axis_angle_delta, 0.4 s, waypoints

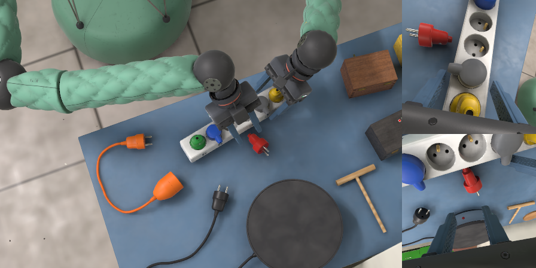R 918 100 910, 51 16 -85, -15 98 10, 40. L 846 183 833, 9 -60 -79, -99 -14 0, 70. Camera 1304 -104 2395, -28 7 -96, 39 92 -5

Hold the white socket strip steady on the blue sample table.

right position: -2.2 -7.3 0.4; rotation: 0.37 0.57 -0.73 27.0
left position: 0.1 -0.8 0.7; rotation: 1.00 0.07 0.07 0.2
